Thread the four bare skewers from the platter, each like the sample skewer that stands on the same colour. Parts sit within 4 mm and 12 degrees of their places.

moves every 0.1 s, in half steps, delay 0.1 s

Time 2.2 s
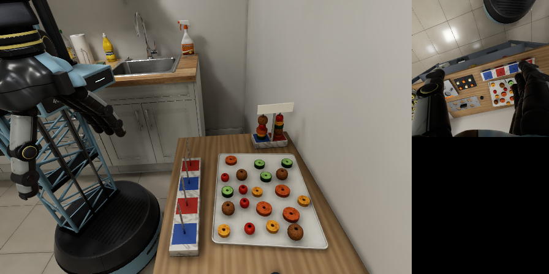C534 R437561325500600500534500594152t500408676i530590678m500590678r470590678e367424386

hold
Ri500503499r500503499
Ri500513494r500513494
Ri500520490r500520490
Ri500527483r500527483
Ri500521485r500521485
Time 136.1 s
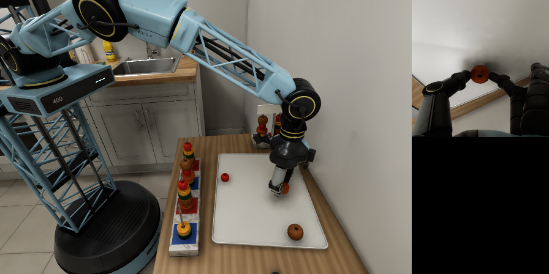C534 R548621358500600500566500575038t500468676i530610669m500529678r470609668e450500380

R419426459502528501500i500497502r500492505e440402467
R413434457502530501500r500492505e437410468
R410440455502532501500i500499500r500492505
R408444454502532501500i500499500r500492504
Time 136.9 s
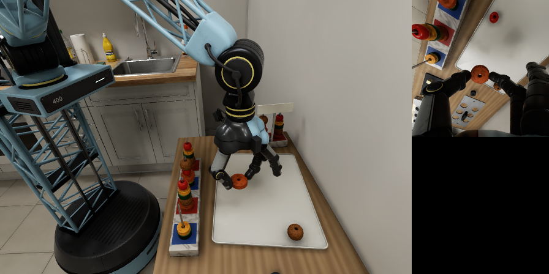C534 R513599341501600500592499540037t500468676i530601673m500529678r470596676e423463372

R400466448501530503500i500494503
R400472448501528503500
R399480450502528501500
R409490456502524501500
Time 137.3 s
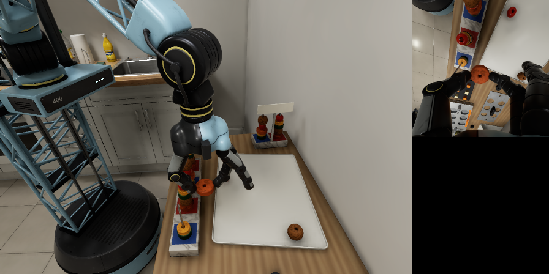C534 R491593330501600500598499519037t500468676i530596676m500529678r470595677e410452371

R431504466501518503500
R459510478501510503500
hold
R494500498
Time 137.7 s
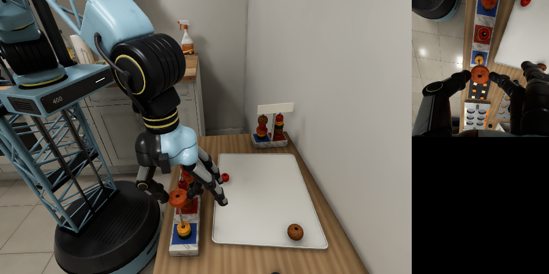C534 R481594325500600500599500511037t500468676i530595676m500528678r470595677e405450369

hold
hold
R501504498
R501510498
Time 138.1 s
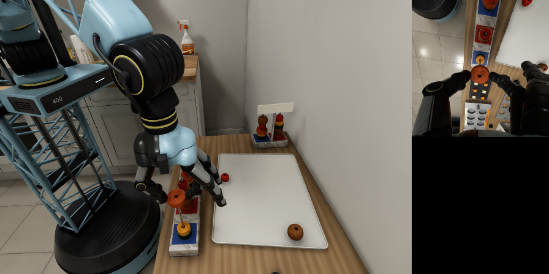C534 R481594325500600500599500511037t500468676i530595676m500528678r470595677e405450369

R500518500
R500526500
R500542500
R500556500
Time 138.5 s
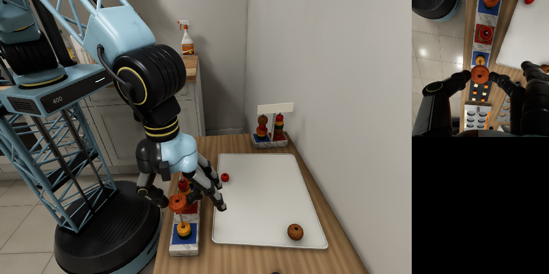C534 R481600325500600500599500511037t500468676i530595676m500528678r470595677e407453368

R499568502
R500570500
R499564502
R500550500
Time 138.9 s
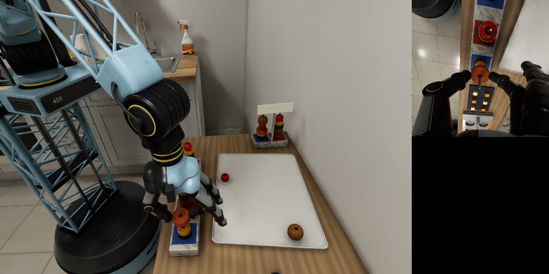C534 R481614325499600501599501511037t500468676i530595676m500528678r470595677e412461364

R500526500
hold
hold
hold
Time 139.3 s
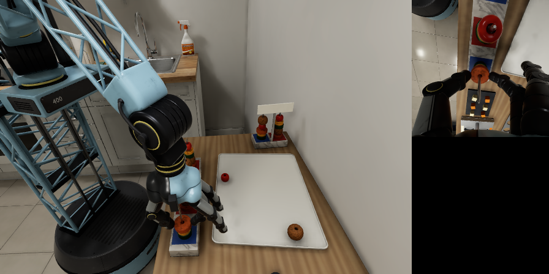C534 R481618325500600500599500511037t500468676i530595676m500528678r470595677e414463363

R500504500t500506498i500499500m500492498
R500508500t500502500i500499500m500497500
Rt500499500i500501500m500501500
Ri500501500
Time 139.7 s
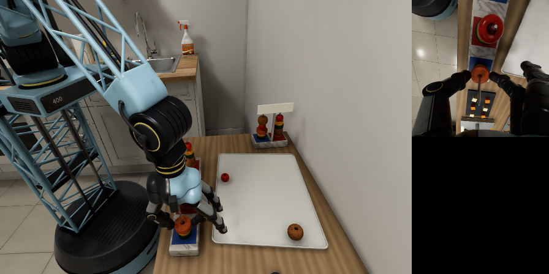C534 R481619325500600500599500511039t500467676i530595676m500530678r470595677e414464363

Rt500499500
R500496500t500499500m500501500
R500482500t500497500m500503500
R499462502t500495500i500509495m500506500r500510495e481478504
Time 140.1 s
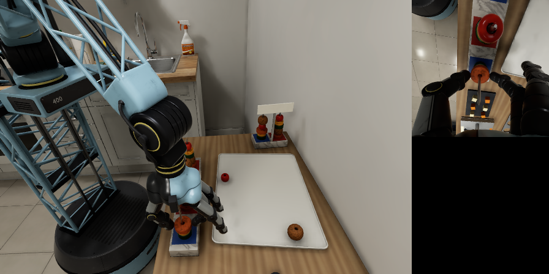C534 R481617325500600500599500511043t500465676i530596676m500531678r470595677e414463363

R505436511500494500500t500496500i500517490m500505500r500517491
R512422525500486500500i500520487r500521487
R530428553500474500500i500516489r500517488
R543448576500466500500i500512491r500510492
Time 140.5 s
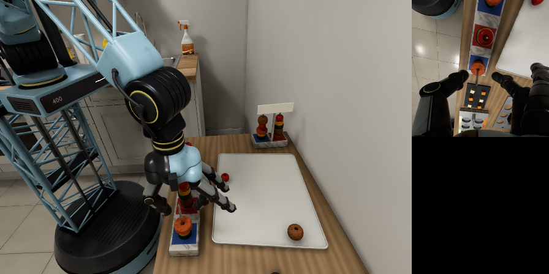C534 R485602333500600500597500525051t500462676i530617663m500536678r470617664e409454368

R551470586502462501500i500508494r500509493
R550484588502462501500i500505496r500505496
R548498587500462500500r500504496
R546510586500462500500i500502498
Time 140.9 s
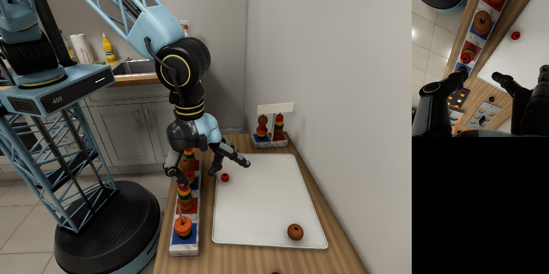C534 R494599349500600500588500548051t500462676i530623658m500536678r470623658e413452375

R546522583500462500500
R545534580500462500500
R541548575500462500500
R539562571500464500500
